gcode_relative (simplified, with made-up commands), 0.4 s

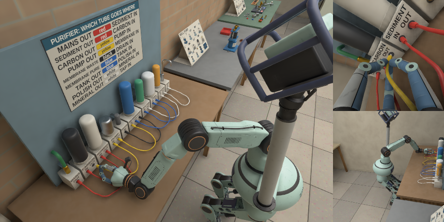R 607 439 855, 99 7 -9, -9 0 -100, 1, tips 0 -10 147, 8 6 146, -4 4 145. Base. Camera 48 754 1766, 37 -63 -68, -86 -51 0

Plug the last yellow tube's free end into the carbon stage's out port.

G91 G1 X8.9 Y2.1 Z-2.9 A0.0 B0.0 C0.0 S12.7
